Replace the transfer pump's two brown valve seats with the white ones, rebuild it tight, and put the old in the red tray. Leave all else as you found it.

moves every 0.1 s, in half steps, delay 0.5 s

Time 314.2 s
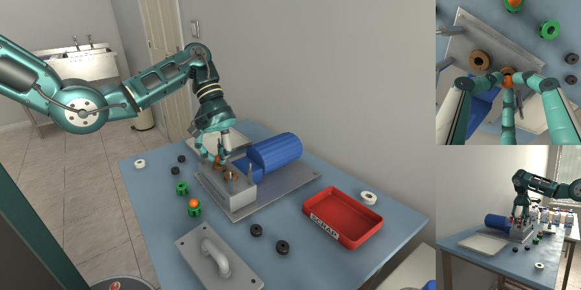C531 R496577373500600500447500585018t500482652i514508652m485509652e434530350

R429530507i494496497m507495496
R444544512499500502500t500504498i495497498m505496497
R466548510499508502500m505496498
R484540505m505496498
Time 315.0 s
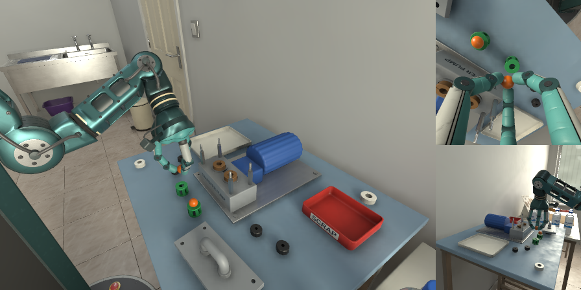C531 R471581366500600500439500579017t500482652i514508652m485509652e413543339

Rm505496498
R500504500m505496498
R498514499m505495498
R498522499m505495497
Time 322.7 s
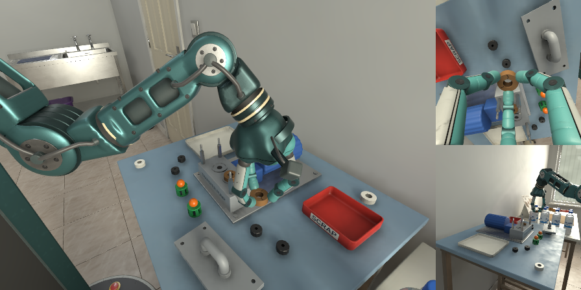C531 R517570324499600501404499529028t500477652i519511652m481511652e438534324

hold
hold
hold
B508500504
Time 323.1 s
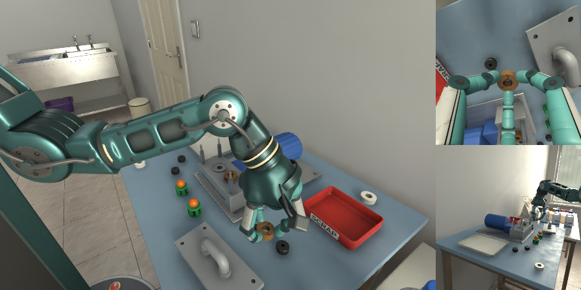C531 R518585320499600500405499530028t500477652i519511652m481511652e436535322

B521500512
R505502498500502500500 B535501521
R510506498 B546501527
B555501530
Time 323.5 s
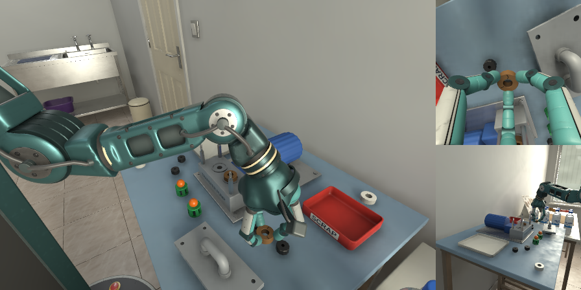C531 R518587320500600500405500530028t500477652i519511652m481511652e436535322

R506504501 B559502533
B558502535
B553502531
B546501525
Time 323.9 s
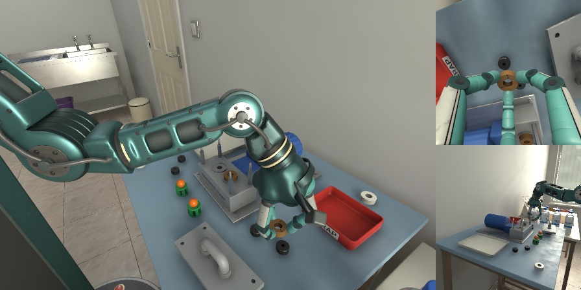C531 R528586323501600500404501527028t500477652i519511652m481511652e444535322

B535501519
R496498498 B521500512
hold
hold
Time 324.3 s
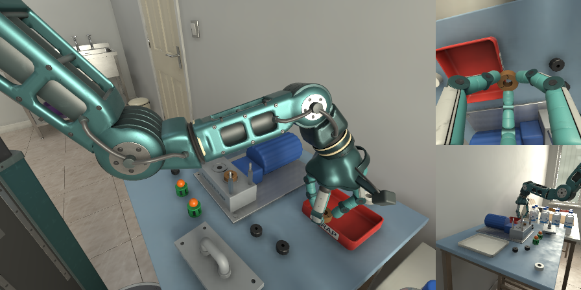C531 R553587332500600500401500517028t500477652i519511652m481511652e468535322

hold
hold
hold
hold
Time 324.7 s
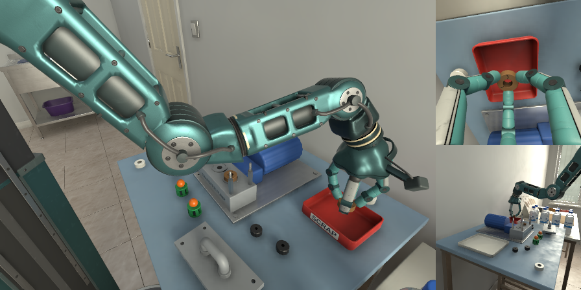C531 R566587337499600500401499512028t500477652i519511652m481511652e483535323

hold
hold
R496496500
hold
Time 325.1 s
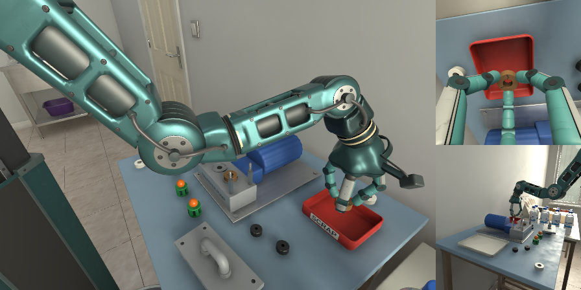C531 R564586337500600500401500512028t500477652i519511652m481511652e483535323

R502496501
R503484499
R504474497500504500500
R505478494500516500500
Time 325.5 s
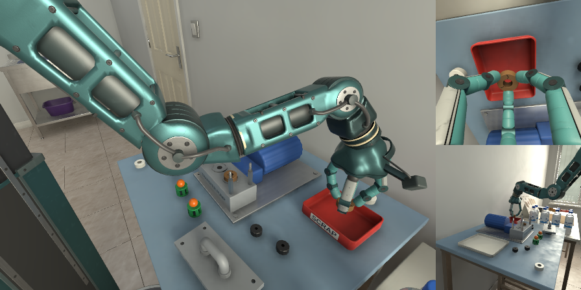C531 R564587337500600500401500512028t500477652i519511652m481511652e483535323

R510490489500526500500
R511512488500528500500
R511530488499524502500
R508534493500516500500
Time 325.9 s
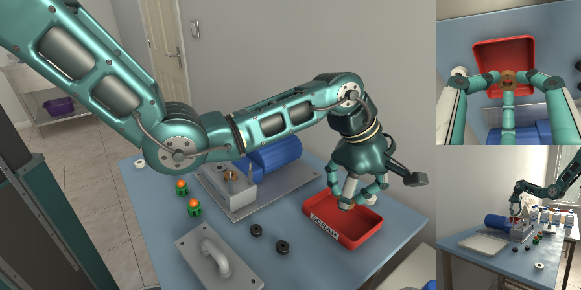C531 R565584337500600500401500513028t500477652i519511652m481511652e483535323

R504528497
R498516499498502499500
hold
hold
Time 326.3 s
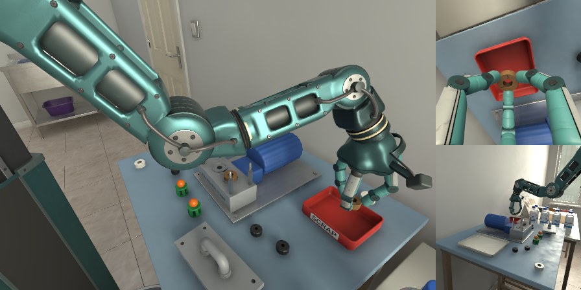C531 R566584335500600500405500530028t500477652i519511652m481511652e486533324

hold
R500514500
R499526502
R499530502
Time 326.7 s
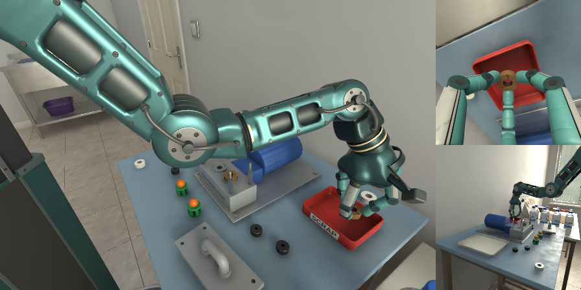C531 R567589334500600500406500535028t500477652i519511652m481511652e487532324

R499530502
R500524500
R500516500
hold
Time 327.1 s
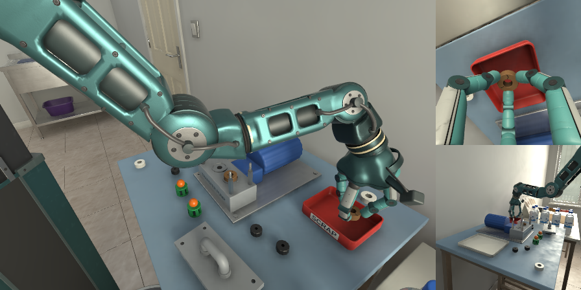C531 R567591334500600500406500535028t500477652i519511652m481511652e487532324

hold
hold
Rt500506498i492495497m508495497
Rt500500501i499500500m501500500
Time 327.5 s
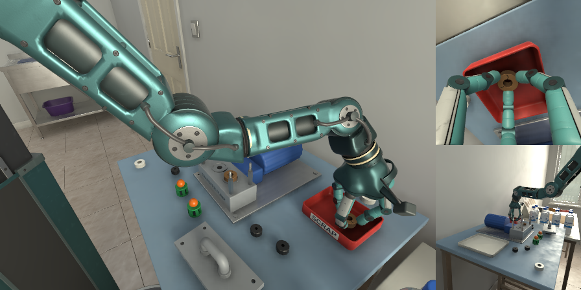C531 R567597334500600500406500535028t500477652i519511652m481511652e487532324

Rt500499500i501500500m499500500
Rt500499500i501501500m499501500
Rt500498499i502501499m498501499
Rt500498499
Ri502501500
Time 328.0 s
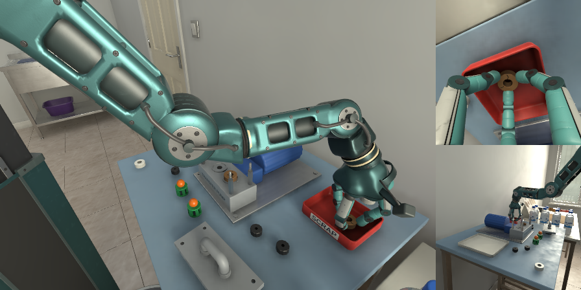C531 R567597334500600500406500535029t500476652i519511652m480511652e487532324

Rt500499500i503502500m498501500
R500490500m498501501
R500472500t500499501
R500446500
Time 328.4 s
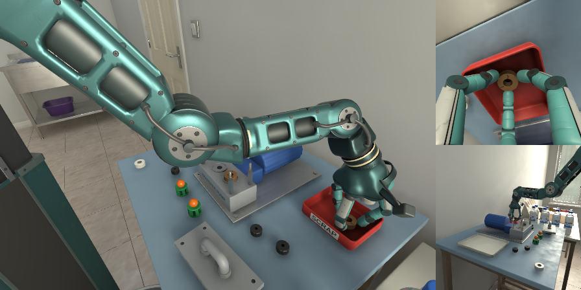C531 R567597334500600500406500535033t500474652i521512652m479512652e487532324

R498422499
R489406503
R477400511502498501500m499500500
R454416524501494503500
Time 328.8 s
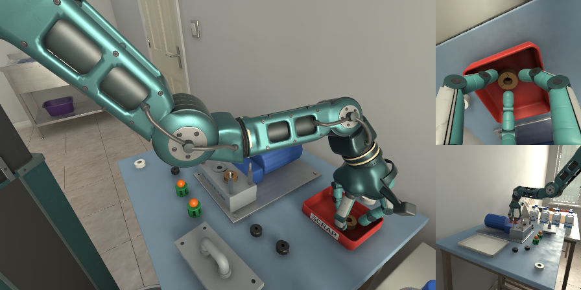C531 R567596334500600500406500535038t500473652i524514652m477513652e487532324

R428440535499492502500
R411466542499490502500
R404486547499490502500
R400498550499490502500
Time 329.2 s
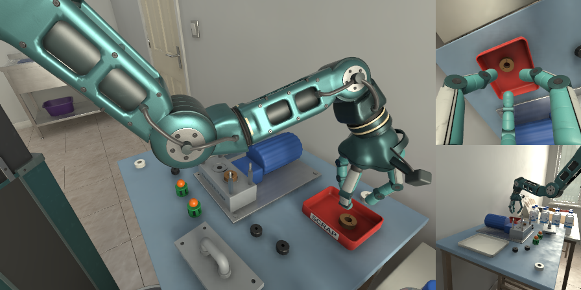C531 R566578335501600500406501535039t500472652i524514652m476514653e486533324

R399500547499490502500
R399500547501490503500
R401502548501490503500
R401502548499490502500
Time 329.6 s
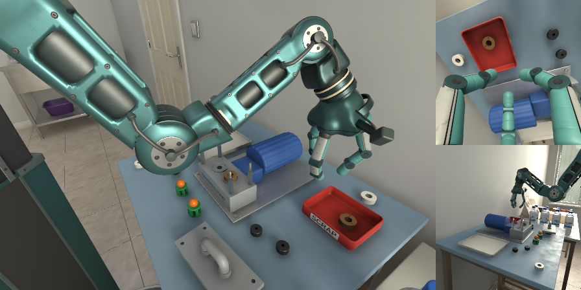C531 R550566343501600500404501529039t500472652i524514652m475514653e479537326

R400502550500490500500
R401500548502490501500
R401500548501490503500
R401500548501490503500
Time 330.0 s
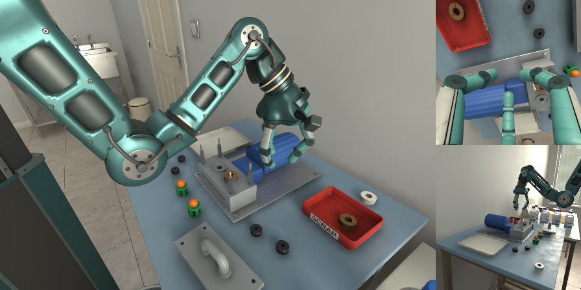C531 R528566353500600500402500522040t500472652i524514652m475514653e464543327

R401500548501488503500
R405500546499484502500
R412500545499478502500
R416500542501472503500
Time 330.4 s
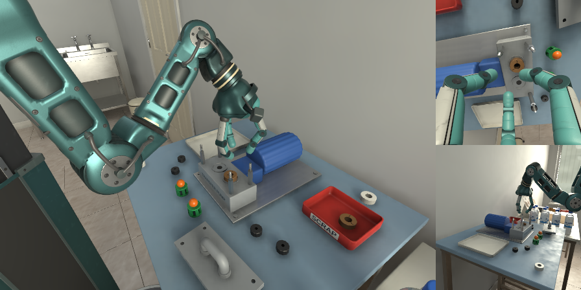C531 R506566364501600500401501514040t500472652i524514652m475514653e453545326

R416500540502466501500
R414500541500464500500
R407500545499464502500
R404500547501466503500
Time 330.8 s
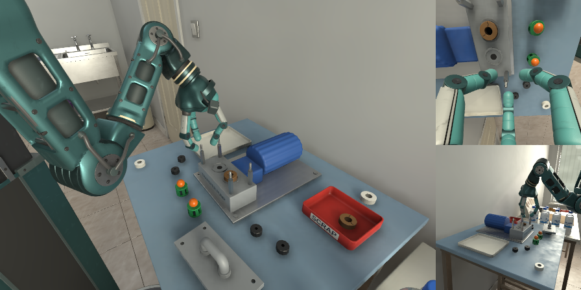C531 R485566374501600500400501503040t500472652i524514652m475514653e446546325

R403500549501468503500
R403502549501472503500
R404508547501476503500
R411524542502490501500
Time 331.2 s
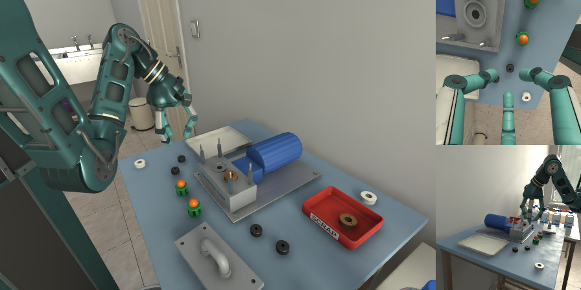C531 R466566383501600500402501478040t500472652i524514652m475514653e442546326

R428548535502512501500
R451556525499528502500
R473550513501536503500
R490546506502536501500
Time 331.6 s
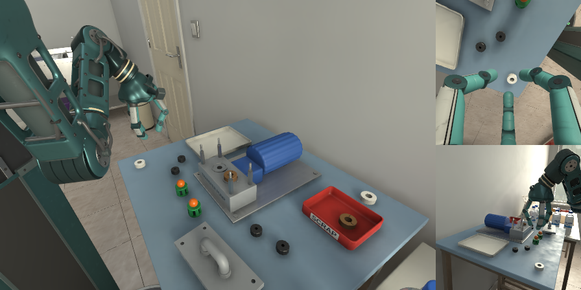C531 R444566393500600500410500457040t500472652i524514652m475514653e437545331

R496550503500532500500
R497554501500522500500
R500556500
R501542498
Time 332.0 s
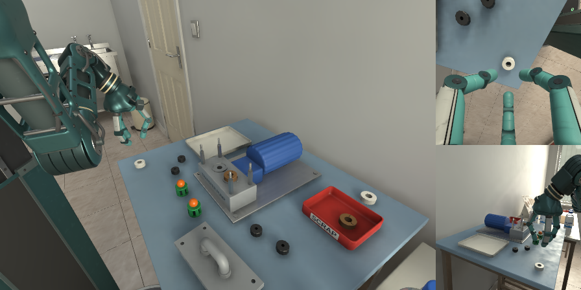C531 R430576400500600499406500467040t500472652i524514652m475514653e432544336

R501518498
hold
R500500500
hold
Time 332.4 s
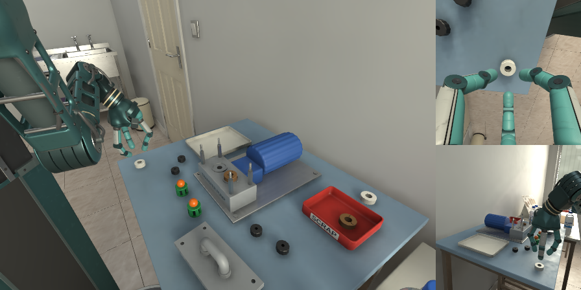C531 R429587401501600500401501486040t500472652i524514652m475514653e431543337

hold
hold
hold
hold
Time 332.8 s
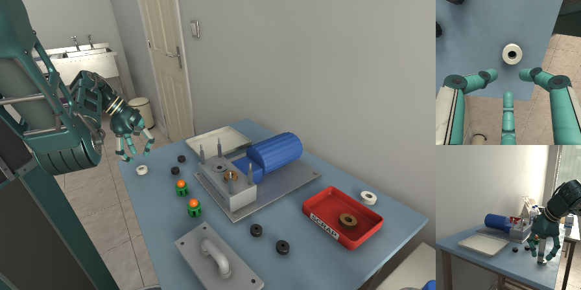C531 R429591401500600500401500486040t500472652i524514652m475514653e432544336

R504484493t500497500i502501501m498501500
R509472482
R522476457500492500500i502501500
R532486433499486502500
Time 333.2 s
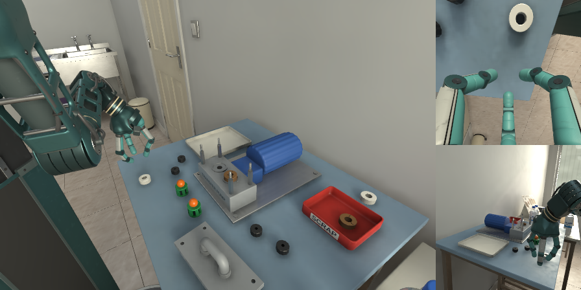C531 R429591401500600500401500486040t500472652i524514652m475514653e432544336

R538496421499496502500
R537506423500508500500
R527522442
R514532469
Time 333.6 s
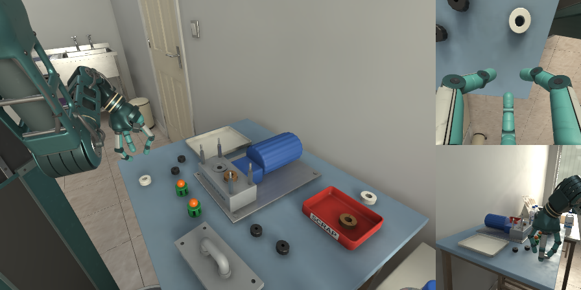C531 R431588398500600500401500485043t500469652i526515653m474515653e432544335

R506522488
hold
hold
hold
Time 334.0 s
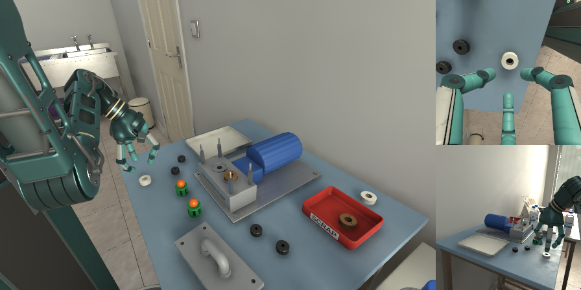C531 R439588381500600500401500484044t500469652i526515652m474515653e438547319

R500516500
R502532501
R502534501
R500526500
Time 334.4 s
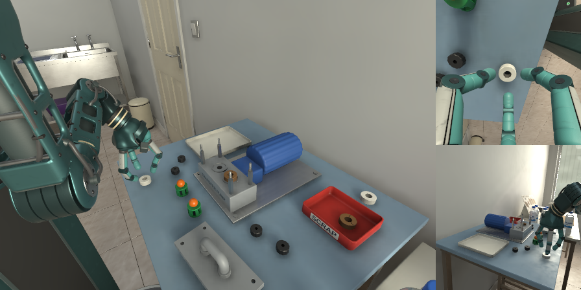C531 R440591379500600500401500484044t500469652i526515652m474515653e439548314

R498514499
hold
R501500498
hold
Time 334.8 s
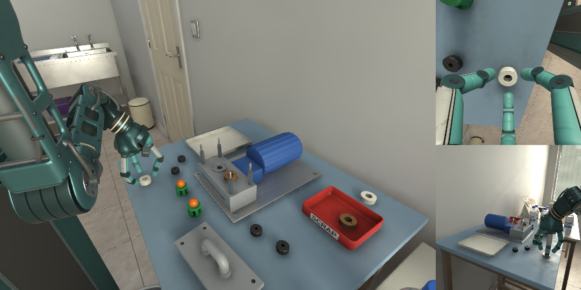C531 R440596379500600500401500484044t500469652i526515652m474515653e439548313

hold
hold
Rt500505500i496498500m505497500
hold
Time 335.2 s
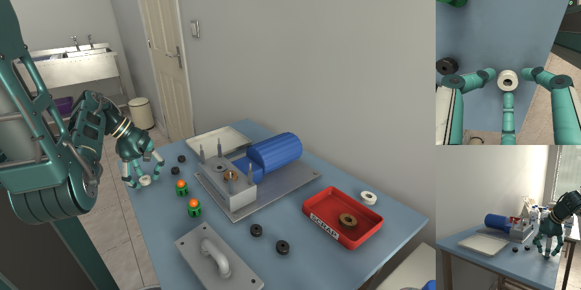C531 R440598379500600500401500484044t500469652i526515652m474515653e439548313

Rt500505500m505497500
Rt500505500i496498500m505497499
Rt500505500i496498500m505497499
Rt500505500i496498500m505497500
Rt500501500i499499500m501499500
Rt500506498i493496497m507496497
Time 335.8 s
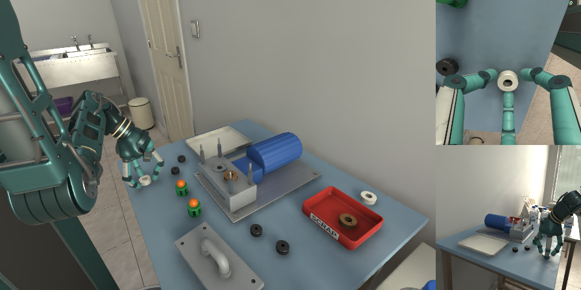C531 R440598379500600500401500484038t500473652i524514652m477514653e439548313

Rt500510495i487492493m514492492
Rt500514493i484491491m517490490
R500490500t500513494m516491491
R502474501i485491493
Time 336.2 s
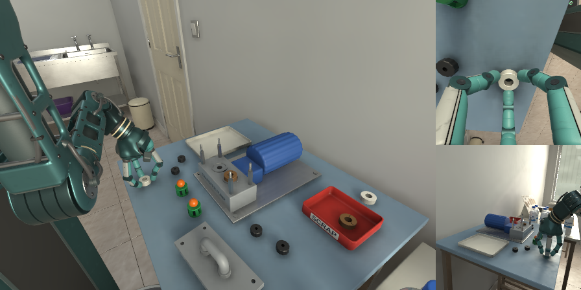C531 R440598379500600500401500484030t500477653i521512653m480511653e439548313

R509452500
R521432498
R540424496500498500500
R561426495498494499500
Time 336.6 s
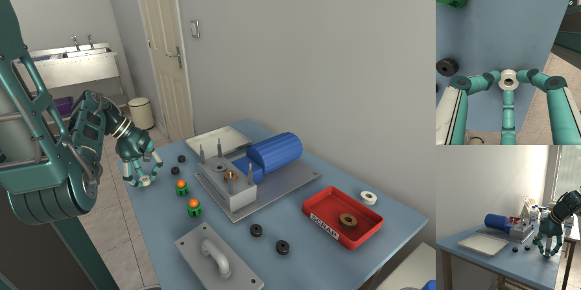C531 R440598379500600500401500484027t500478652i520511652m482511652e439548313

R578438493498498499500
R588450491500508500500
R593456489501516498500
R595458490499520497500
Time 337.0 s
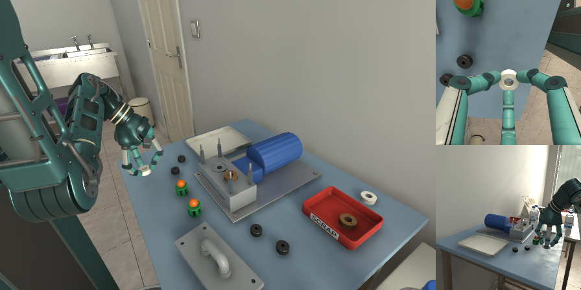C531 R443586378500600500401500484027t500478652i520512652m482511652e439548313

R595460490499518497500
R595460490501514498500
R597474491500512500500
R595498490498510499500
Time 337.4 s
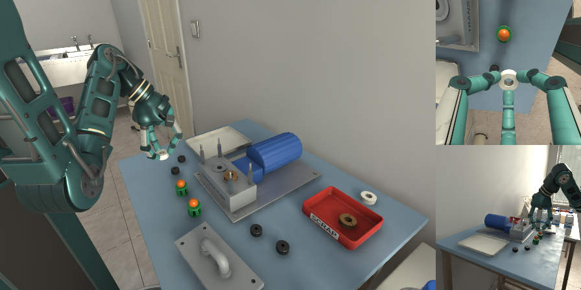C531 R461573377499600500401499486027t500478652i520512652m482511652e440547316

R578528493499508497500
R547558495
R520568497501502498500
R503556499
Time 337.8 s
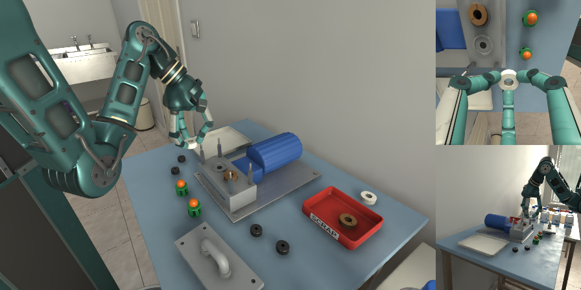C531 R482564374499600501400499499027t500478652i520512652m482511652e444547324

R499536502
hold
hold
R500500500
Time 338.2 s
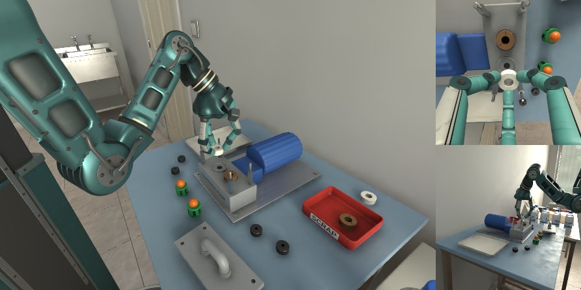C531 R496572373499600500400499503027t500478652i520512652m482511652e448546326

hold
R500504500
R499510502
R499516502
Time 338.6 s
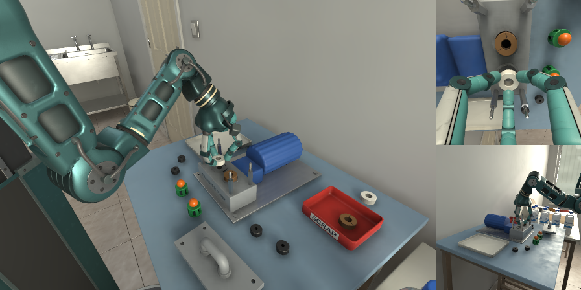C531 R497579373500600500400500504027t500478652i520512652m482511652e446547322

R500518500
R500516500
R500512500
R500506500
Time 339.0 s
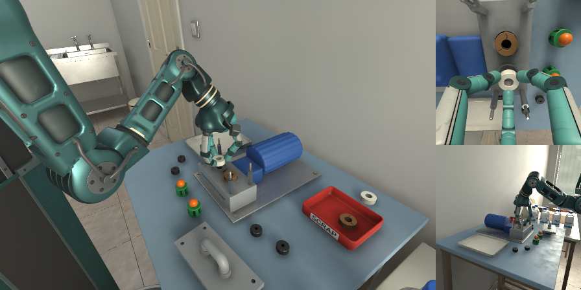C531 R497579373500600500400500504027t500478652i520512652m482511652e446547322

hold
R500502500
hold
hold
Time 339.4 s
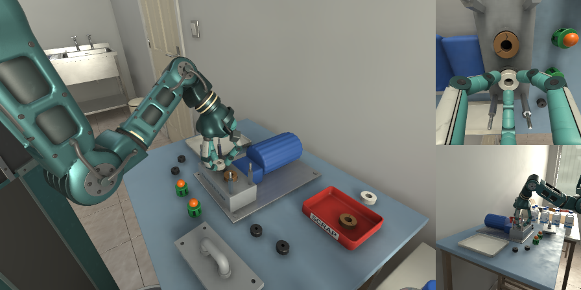C531 R497583373500600500400500504027t500478652i520512652m482511652e445547321

Rt500506498i492495497m508496497
Rt500501500i499500500m501500500
Rt500499500i501500500m499500500
Rt500498500i501501500m499501500
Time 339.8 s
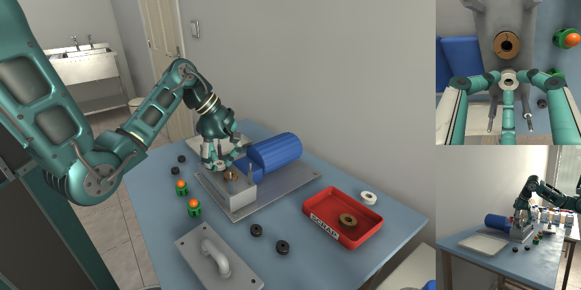C531 R497584373500600500400500504027t500478652i520512652m482511652e445547321

Rt500498499i502501499m499501499
Rt500498500i502501500m498501500
Rm499501500
Rt500499500m498501500
R500492500t500499500m498501500
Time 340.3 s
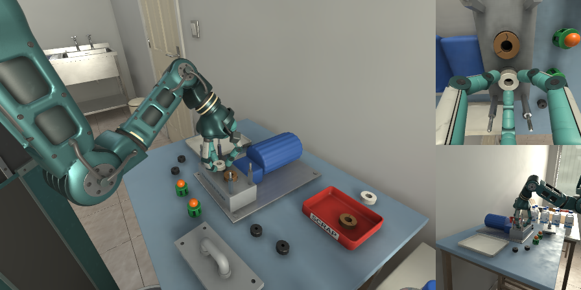C531 R497584373500600500400500504031t500476653i521512652m480512652e445547321

R500478500t500499500
R505466489t500499500
R517462471
R525472455
R531490444
R525510450
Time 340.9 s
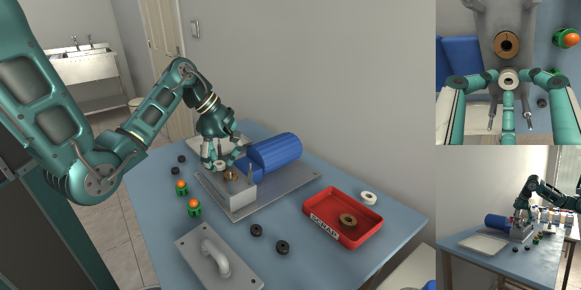C531 R497582373500600500400500504036t500474652i523513652m477513652e445547321

R515524472
R505524489
hold
hold
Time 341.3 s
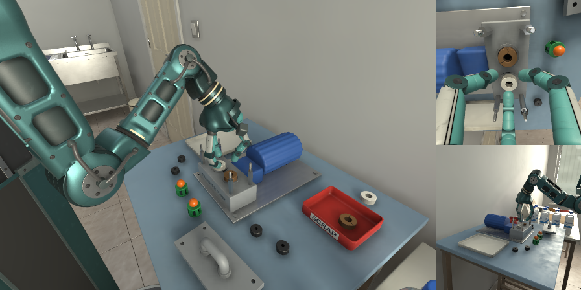C531 R501576366500600500400500504037t500473652i523513652m477513652e446547321

hold
hold
R500504500
R500508500
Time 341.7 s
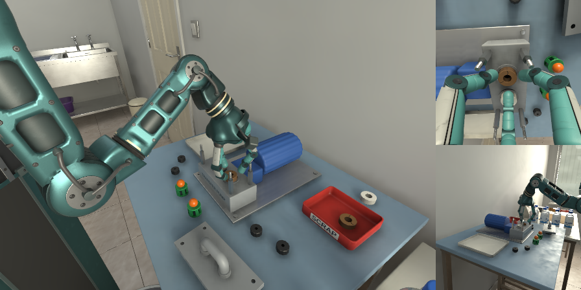C531 R504580360500600500400500504037t500473652i523513652m477513652e444547317

R502510501
R502512501
R500512500
R499510497
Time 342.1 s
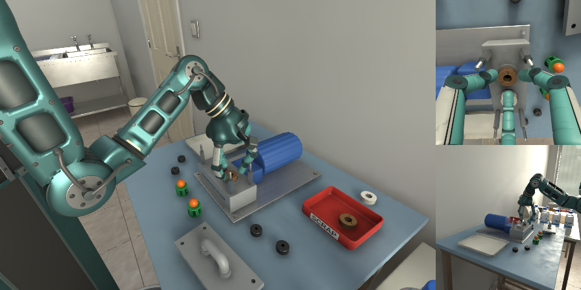C531 R504580361500600500400500504037t500473652i523513652m477513652e444547317

R501508498
hold
R500502500
hold
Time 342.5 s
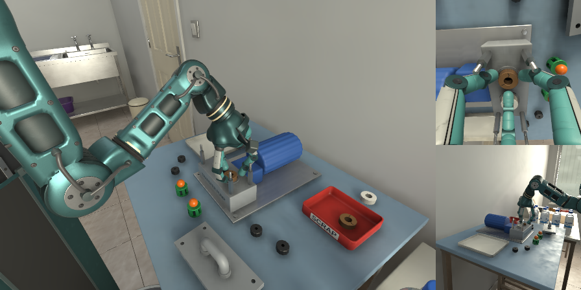C531 R504582361500600500400500504037t500473652i523513652m477513652e444547316

hold
hold
Rt500504500i496498500m504498500
hold
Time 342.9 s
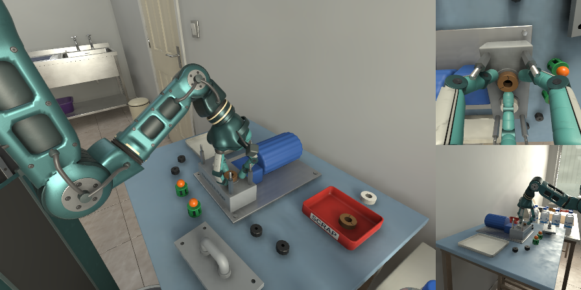C531 R504584360500600500400500504037t500473652i523513652m477513652e443547316

Rt500504500
Rt500499500i496498500m499500500
R500500500t500501499i499499499m502499499
Rt500507498i493496497m509495497
Rt500511496i489494494m513492494
Ri489494495
R500488500
